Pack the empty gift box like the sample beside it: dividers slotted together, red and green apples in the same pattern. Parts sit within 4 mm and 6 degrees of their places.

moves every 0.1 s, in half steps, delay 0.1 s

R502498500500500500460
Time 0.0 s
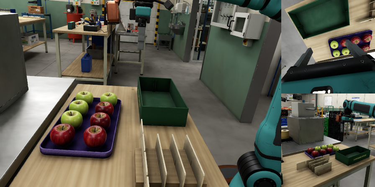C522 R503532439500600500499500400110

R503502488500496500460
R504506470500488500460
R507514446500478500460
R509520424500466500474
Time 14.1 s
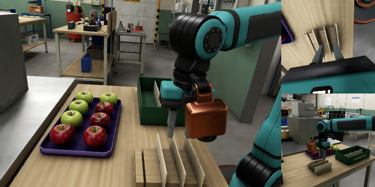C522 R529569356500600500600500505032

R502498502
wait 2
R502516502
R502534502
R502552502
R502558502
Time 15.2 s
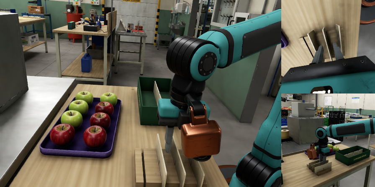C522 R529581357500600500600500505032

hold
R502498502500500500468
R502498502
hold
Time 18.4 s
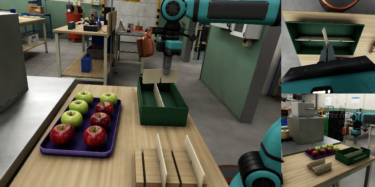C522 R529557445500600499528499404002

R500508598502536500500
R501516584502528500500
R502522562502520500500
R501528542
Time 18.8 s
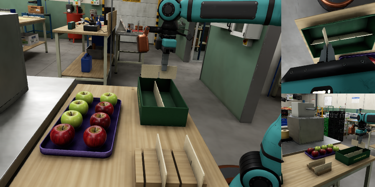C522 R529559461500600499509499400002

R500522524
hold
hold
hold
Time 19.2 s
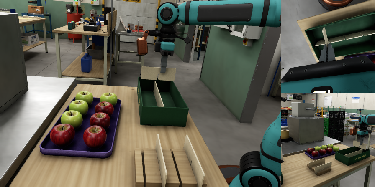C522 R529562465500600500506500400002

hold
hold
R502498498
R502498496
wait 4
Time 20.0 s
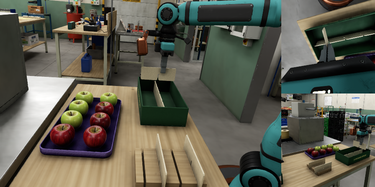C522 R529562465500600500506500400002

R502518498
R502538496
R502558496
R502568498
R502564500
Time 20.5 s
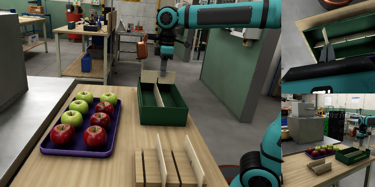C522 R529567464500600500506500400002

R502556500
R502546500
R502542498
R502538498
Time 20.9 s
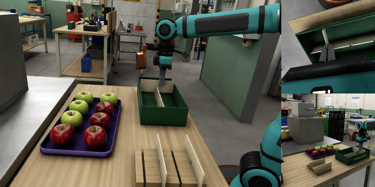C522 R529577464500600500506500400002

R502532498
R502522500
hold
hold
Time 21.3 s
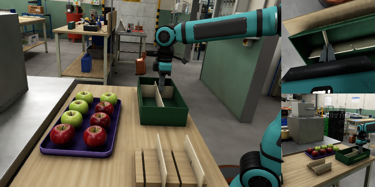C522 R529583464500600500506500400002

hold
R502500498500500500520
hold
hold
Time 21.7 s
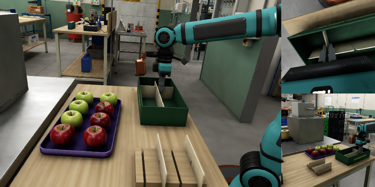C522 R529583464500600500506500400016

hold
R502494500
R502476500
R502452500
R502418500
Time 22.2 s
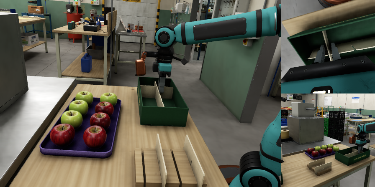C522 R529583464500600500506500400022

R502392494
R504390468500488500500
R508404434500476500510
R512436405500464500500
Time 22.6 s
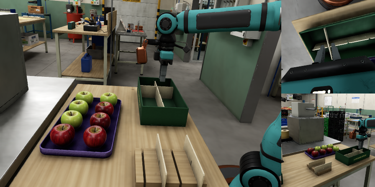C522 R529569463500600500507500400022

R513466385500456500500
R516488379500452500500
R516498377500450500500
R516502381498450500500
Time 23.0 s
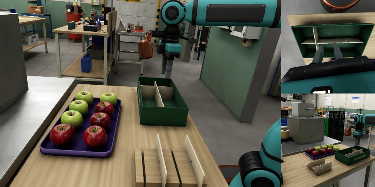C522 R531561447500600501528501404032

R513502385498450500500
R513504389498450500500
R513506391498450500500
R515504391498450500500
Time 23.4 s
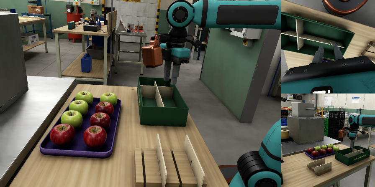C522 R532561428500600501554501416032

R515504391498450500500
R513504393498450500500
R513504393498450500500
R513504393498452500500
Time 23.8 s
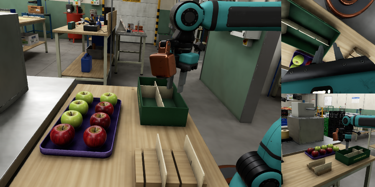C522 R534562411500600501575500434032

R513504391498452500500
R513504389498450500500
R513504387498450500500
R513504383498450500500
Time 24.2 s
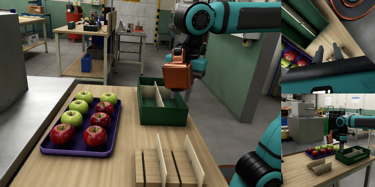C522 R536562394500600501590500456032

R514506381498450500500
R513506383498452500500
R513510387500456500500
R513514397500462500500
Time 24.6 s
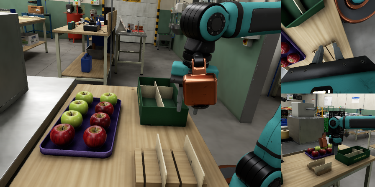C522 R538563375500600500598500482032

R512520411498468500500
R508526432498476500500
R505530454
R504522476
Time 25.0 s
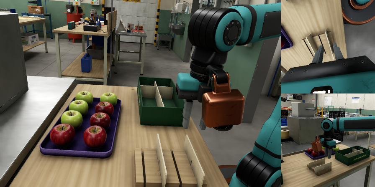C522 R539566360500600501600500501032

hold
hold
R502500500
hold
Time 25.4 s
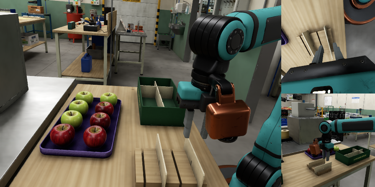C522 R539569357500600500600500504032

hold
R502498500500498500500
R502500500
R502516500
R502536500
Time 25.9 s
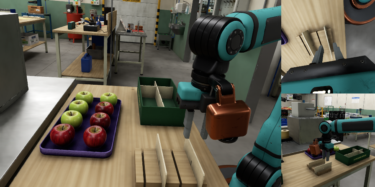C522 R539569357500600500600500505032

R502552502
R502558502
R502554502
R502544500
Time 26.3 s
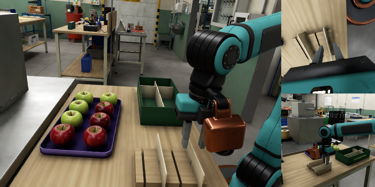C522 R539578357500600500600500505032

R502528500
R502514500
hold
R502500502500500500468
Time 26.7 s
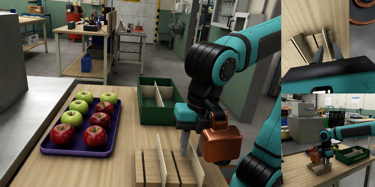C522 R539582357500600500600500505032

hold
hold
hold
R502494500
R502474500
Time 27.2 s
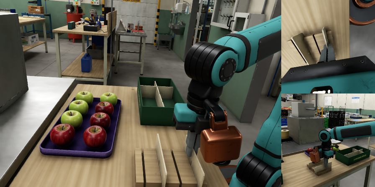C522 R539583357500600500600500505002

R502450500
R502420500
R502398504
R499394518500508500500
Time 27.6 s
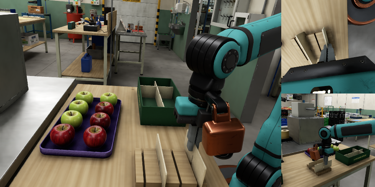C522 R539576357500600500600500505002

R498400538500518500500
R494424564500532500500
R493448584500542500500
R492472598500548500500
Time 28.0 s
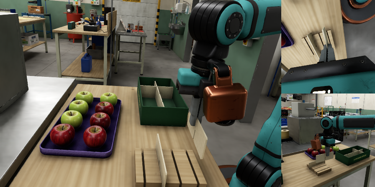C522 R539561361500600500600500497002

R492486602500550500500
R492494602502550500500
R490496602502552500500
R490498598502552500500
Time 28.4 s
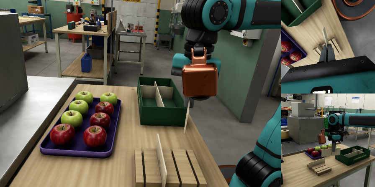C522 R537557377500600499596499471002

R490500596502552500500
R492500594502552500500
R492500594502552500500
R492500594502552502500
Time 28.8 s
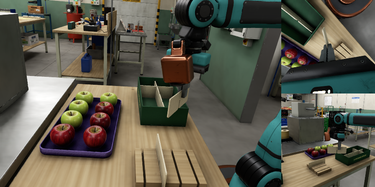C522 R535557392501600499583499444002

R492500594502552502500
R492498594502552500500
R490498596502552500500
R490498596502552500500
